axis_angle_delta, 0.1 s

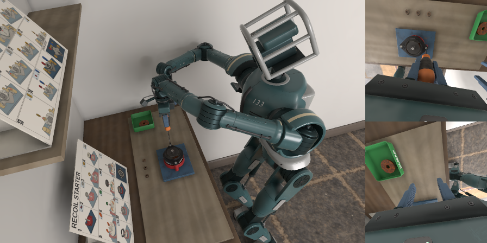R 404 -370 163, 1 0 -100, -100 -1 -1, 55. L 455 -148 236, 4 1 -100, -15 -99 -1, 29. Base. Camera 523 754 1030, -12 -74 -67, -97 24 -10

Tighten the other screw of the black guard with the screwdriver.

right position: 0.0 0.0 0.0
left position: 0.1 -0.1 0.1; rotation: 0.00 0.00 1.00 30.4; gripper: 0.1
